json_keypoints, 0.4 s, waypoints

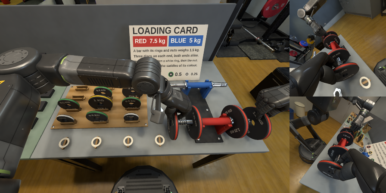R 314 -457 926, -15 0 -99, 1 100 0, 1, tips 16 36 124, 16 59 125, 7 45 63, -10 43 56, -22 41 51. L 319 -124 928, 0 0 -100, 0 100 0, 1, tips 15 -35 124, 16 -58 125, 7 -45 63, -10 -43 56, -22 -42 51. Base. Head -2 47. Camera 116 -7 1322, 61 -2 -79, -3 -100 0
{"right": {"points": [331.8, -457.3, 1044.4, 313.8, -467.5, 925.7, 314.0, -446.9, 925.7], "thumb": [16.2, 36.3, 124.0], "index": [15.8, 58.9, 125.1], "middle": [6.6, 45.0, 63.0], "ring": [-10.3, 43.0, 55.8], "little": [-21.8, 41.5, 51.0]}, "left": {"points": [319.6, -124.3, 1047.9, 319.5, -113.8, 927.9, 319.5, -134.9, 927.9], "thumb": [15.2, -35.2, 124.3], "index": [15.8, -57.7, 125.4], "middle": [6.9, -44.9, 63.1], "ring": [-10.0, -43.2, 55.7], "little": [-21.9, -42.0, 50.7]}, "base": [0.0, 0.0, 0.000], "head": [-0.032, 0.819]}

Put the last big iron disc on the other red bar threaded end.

{"right": {"points": [335.9, -449.2, 1055.4, 318.1, -459.2, 936.7, 318.2, -439.2, 936.7], "thumb": [19.8, 65.1, 110.6], "index": [20.9, 31.1, 111.2], "middle": [6.5, 45.0, 62.9], "ring": [-10.5, 43.3, 55.5], "little": [-21.1, 40.8, 51.4]}, "left": {"points": [319.2, -133.8, 1052.7, 319.1, -123.9, 932.7, 319.1, -144.0, 932.8], "thumb": [18.9, -64.4, 110.7], "index": [22.1, -28.0, 109.9], "middle": [6.8, -45.0, 63.5], "ring": [-10.1, -43.5, 55.5], "little": [-21.4, -41.6, 51.1]}}
